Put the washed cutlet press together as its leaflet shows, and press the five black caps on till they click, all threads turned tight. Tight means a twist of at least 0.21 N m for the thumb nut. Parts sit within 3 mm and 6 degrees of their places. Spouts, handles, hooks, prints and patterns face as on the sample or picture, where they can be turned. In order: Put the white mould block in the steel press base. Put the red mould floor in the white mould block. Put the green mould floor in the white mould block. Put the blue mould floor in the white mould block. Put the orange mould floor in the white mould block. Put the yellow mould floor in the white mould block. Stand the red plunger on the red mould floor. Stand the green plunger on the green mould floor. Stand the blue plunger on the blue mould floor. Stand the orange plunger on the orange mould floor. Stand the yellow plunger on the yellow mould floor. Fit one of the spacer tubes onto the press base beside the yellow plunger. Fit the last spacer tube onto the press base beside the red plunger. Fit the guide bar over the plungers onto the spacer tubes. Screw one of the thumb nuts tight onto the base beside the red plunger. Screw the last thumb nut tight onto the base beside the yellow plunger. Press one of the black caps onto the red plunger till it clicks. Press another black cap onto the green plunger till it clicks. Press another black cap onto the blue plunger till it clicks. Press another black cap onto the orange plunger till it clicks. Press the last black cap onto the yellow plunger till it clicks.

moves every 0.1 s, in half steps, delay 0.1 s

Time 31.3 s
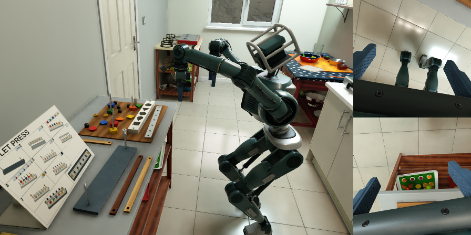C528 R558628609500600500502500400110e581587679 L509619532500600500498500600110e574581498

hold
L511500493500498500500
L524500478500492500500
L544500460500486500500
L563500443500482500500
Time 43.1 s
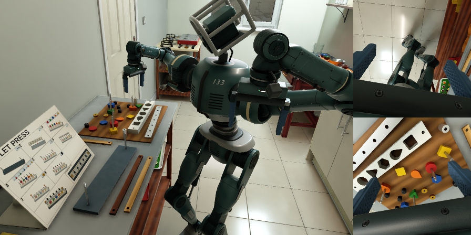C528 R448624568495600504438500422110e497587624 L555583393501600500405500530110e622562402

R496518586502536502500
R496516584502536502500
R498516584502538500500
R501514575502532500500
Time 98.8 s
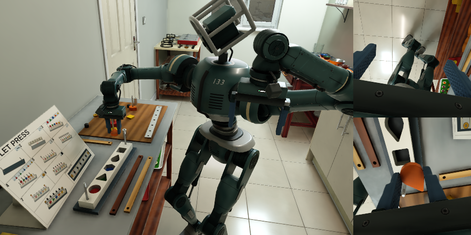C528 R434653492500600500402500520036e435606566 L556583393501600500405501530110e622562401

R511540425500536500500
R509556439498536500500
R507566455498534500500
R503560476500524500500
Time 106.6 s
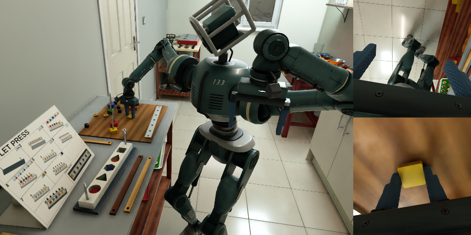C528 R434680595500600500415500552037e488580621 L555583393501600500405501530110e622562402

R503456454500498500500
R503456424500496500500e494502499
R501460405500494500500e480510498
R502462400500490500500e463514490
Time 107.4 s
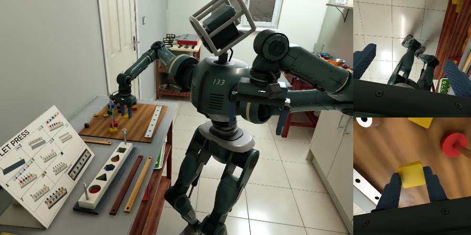C528 R435663558500600500409500542037e475584616 L556583393501600500405501530110e622562401

R504466398500488500500
R504468398500490500500
R504468398500490500500
R506468400500488500500
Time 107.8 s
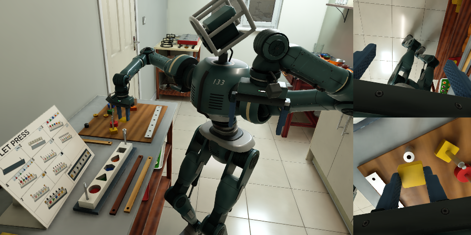C528 R436656536500600501406500535037e459592606 L555583393501600500405501530110e622562402

R508466400498488500500
R508468398498490500500
R510474398500490500500
R510486398500488500500e443522403
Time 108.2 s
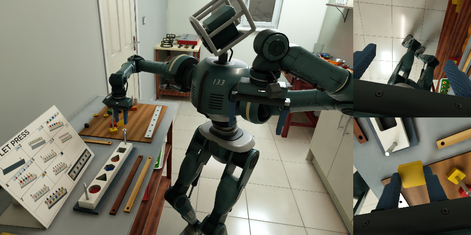C528 R438649514500600500404500527037e444599588 L555583393501600500405501530110e622562402

R509518408500490500500e456518410
R509552423500492500500
R506578446498494500500
R503588472
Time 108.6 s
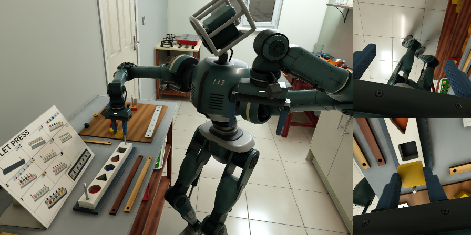C528 R440658497500600500402500521037e437605571 L555583393501600500405501530110e622562402

R501574490
R500550498
R500526500
hold
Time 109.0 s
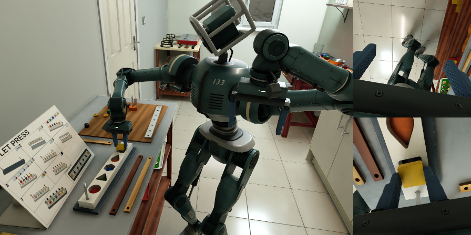C528 R440670495500600500402500520037e437609570 L555583393501600500405500530110e622562402

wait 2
R500502500
R500506498
R500510498502500500500
R498510500
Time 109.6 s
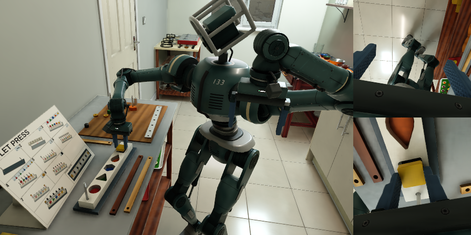C528 R440671495500600500402500520037e437610569 L556583393501600500405500530110e622562402

R498510500
R500512500
hold
R500504500
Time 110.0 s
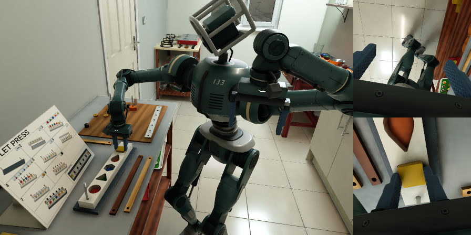C528 R440674495500600501402500520037e437611569 L555583393501600500405500530110e622562402

hold
hold
hold
R500498500500500502510
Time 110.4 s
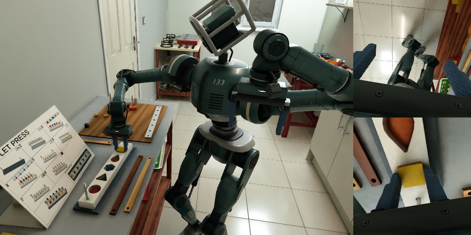C528 R440674495500600501402500520037e437611569 L555583393501600500405500530110e622562402

hold
R500500500500500500500
hold
R500500500
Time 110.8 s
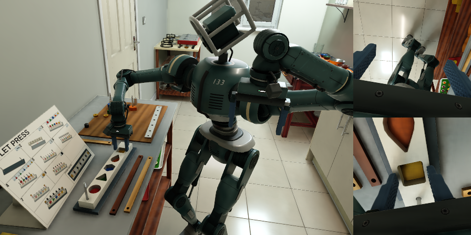C528 R440674495500600501402499520047e437611569 L555583393501600500405500530110e622562402

hold
hold
R500480502
R498458504
R489434509
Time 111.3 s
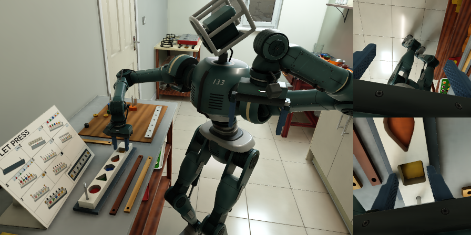C528 R439671495499600500402499520047e437609570 L555583393501600500405501530110e622562401

R479422522500502500477
R461428542
R447444558500502500500
R435464569500504500500
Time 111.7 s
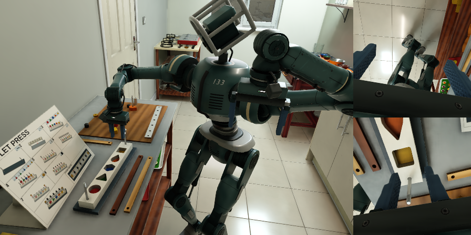C528 R433656502499600500402499522031e439602578 L556583393501600500405500530110e622562401

R431482574
R434494579500504500500
R441498586
R453498593500502500500
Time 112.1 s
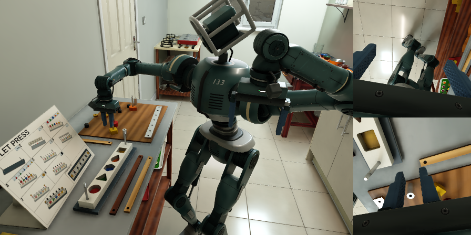C528 R419652519500600500403500524024e445598591 L555583393501600500405500530110e622562401

R462498596500504500500
R476498600
R488498603
R498498604502504500500
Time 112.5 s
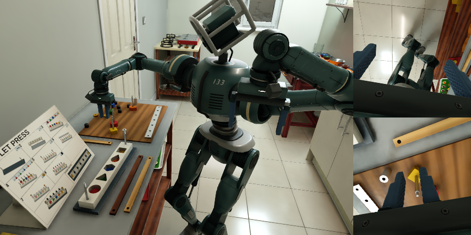C528 R412651540500600500403500526024e456593604 L555583393501600500405500530110e622562401

R506500603e564474554
R508504598500502500500e565480548
R507508590500502500500
R504516565500502500500
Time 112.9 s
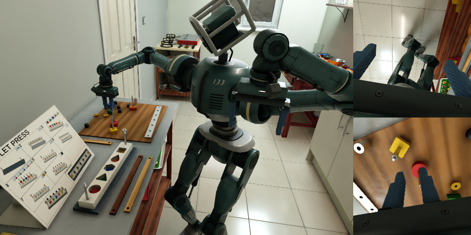C528 R414652562500600500404500528024e469588614 L556583393501600500405500530110e622562401

R503520539500502500500
R502514516
hold
R500500500
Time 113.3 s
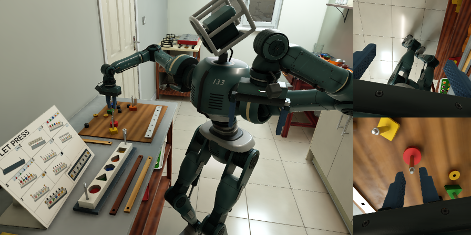C528 R414655570500600500404500529024e472586615 L555583393501600500405500530110e622562401

hold
R500502500
R500512500500508500500
R502524502500514500500
R502536502500510500500
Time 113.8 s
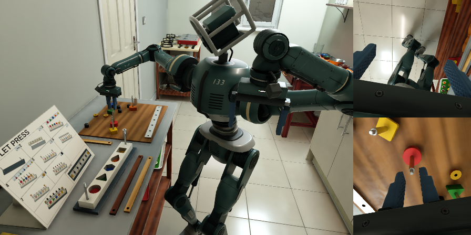C528 R415657570500600500406500534024e472586615 L556583393501600500405500530110e622562402

R502544502
R500538500
R500526500
R500512500
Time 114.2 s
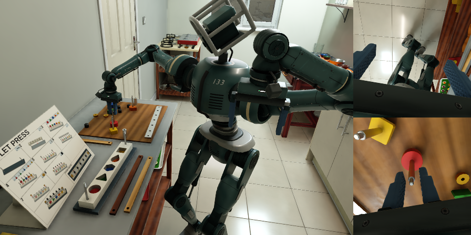C528 R415665570500600500407500535024e470587614 L555583393501600500405500530110e622562402

hold
hold
R500500500500500500476
hold
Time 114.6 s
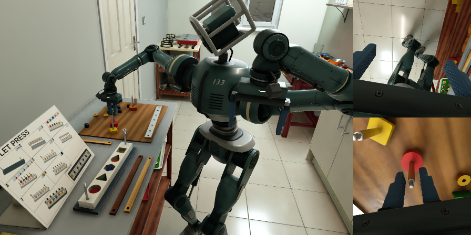C528 R415666570500600500406500535018e470587614 L556583393501600500405500530110e622562401

hold
hold
hold
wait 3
R500478500
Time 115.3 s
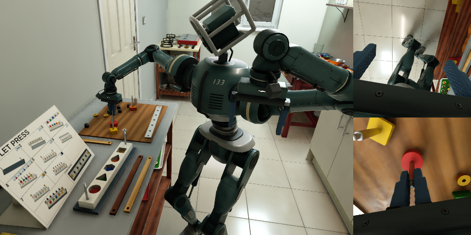C528 R415666570500600500407500535009e470587614 L555583393501600500405500530110e622562401

R500454498
R501426494
R500408486
R500400470e496510500
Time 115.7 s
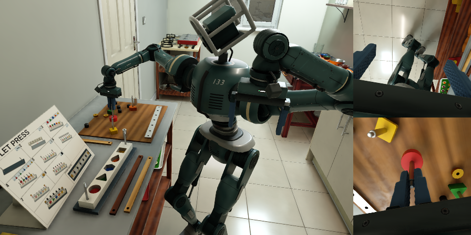C528 R415651569500600500407500536009e472586615 L556583393501600500405501530110e622562401

R500408454
R499430427
R501458407
R503486394
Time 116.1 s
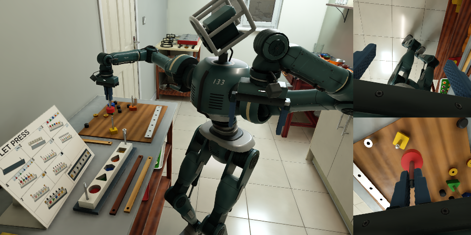C528 R415635554500600500407500536009e463589610 L556583393501600500405501530110e622562402

R503506392
R505514390
R507514390
R509514390
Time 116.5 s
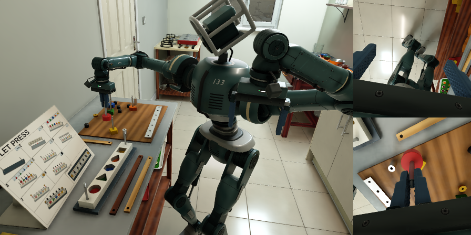C528 R416637530500600500407500536009e449595596 L555583393501600500405501530110e622562401

R509514392
R511512393500502500500
R513512393e458516410
R513512391
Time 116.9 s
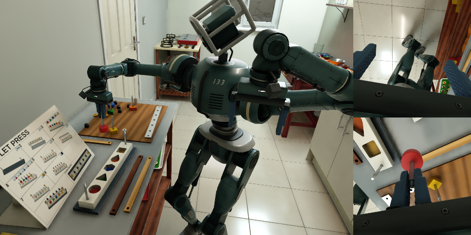C528 R418640506500600501407500537009e438601576 L555583393501600500405501530110e622562402

R511512391 L500500500
R513514391
R513514391
R515514393
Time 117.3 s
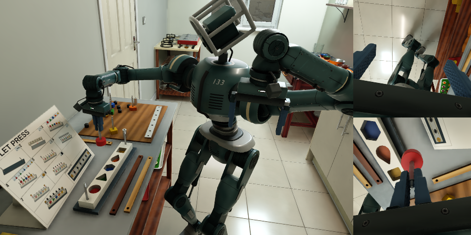C528 R420643482500600500407500537009e433604554 L555583393501600500405501530110e622562402

R513514393
R513512391
R513512391
R513514393
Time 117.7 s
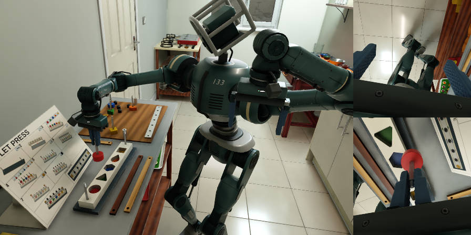C528 R423646458500600501407500537009e435604531 L555583393501600500405501530110e622562402

R513514393
R512516397
R511520405
R508526430
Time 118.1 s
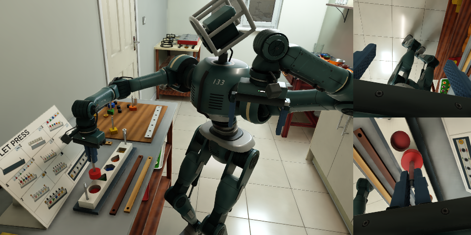C528 R426650436501600501407500537009e444603508 L555583393501600500405501530110e622562402

R503524460
R500516484
hold
hold
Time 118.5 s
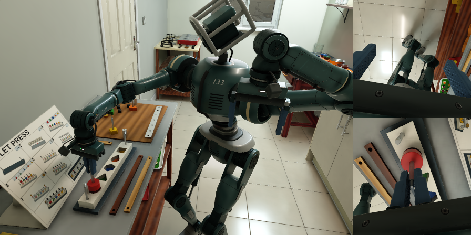C528 R427654431500600500407500537009e448604502 L555583393501600500405501530110e622562402

hold
R500502500
R500506502
R500508502
R500510502
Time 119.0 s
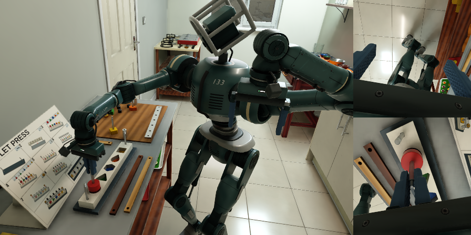C528 R427655431500600500407500537009e447604503 L555583393501600500405500530110e622562401

R500510500
R500510500
R500510500
R500510500500500502500
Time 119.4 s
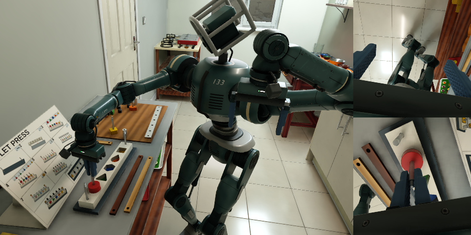C528 R427657431500600500407500537009e448605503 L555583393501600500405500530110e622562401

R500510500
R500510500
R500510500
R500510500
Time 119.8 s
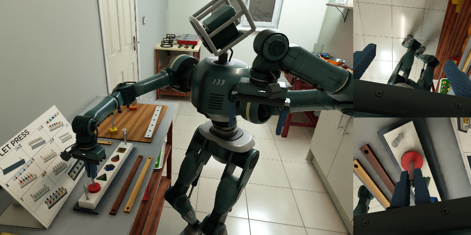C528 R427660431499600500407499537009e448606503 L555583393501600500405500530110e622562401

R500508500
hold
hold
hold
R500500500500500500510
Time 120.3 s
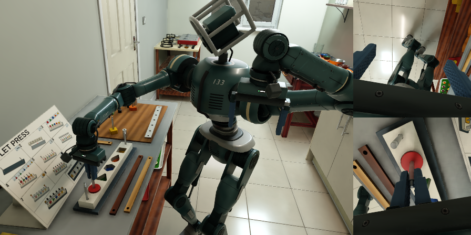C528 R427661431499600500407499537009e448607503 L555583393501600500405500530110e622562401

hold
hold
hold
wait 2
R500480502
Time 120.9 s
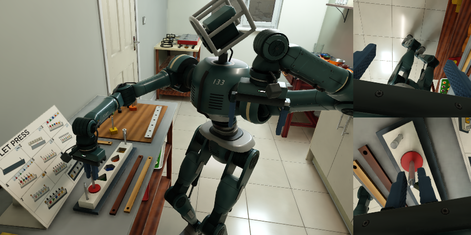C528 R427661431499600500407499537019e448607503 L555583393501600500405500530110e622562401

R499458506500500500506
R498436520
R495430540
R490446569500502498500
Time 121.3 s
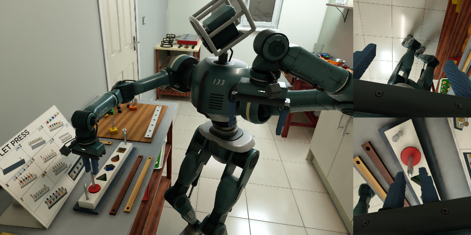C528 R426650434499600500407499537025e444602508 L555583393501600500405500530110e622562401

R485472591
R484494603
R485502605
R485506607500502500500
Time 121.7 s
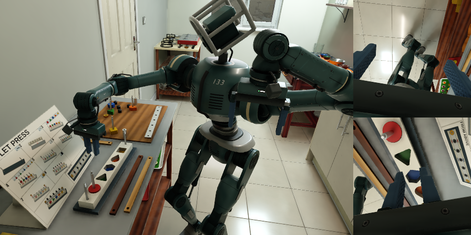C528 R423645454499600500407500537025e435603529 L555583393501600500405500530110e622562402

R485506607
R485504605502502498500
R485506605
R485506605
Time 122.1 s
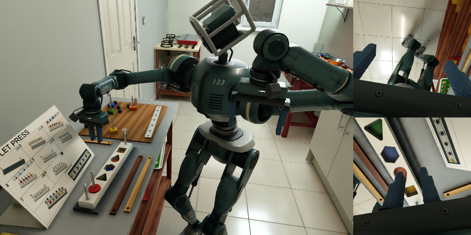C528 R420646477499600500408499539025e433604552 L555583393501600500405500530110e622562401

R485504605
R484502603500502500500
R484504603
R485504605
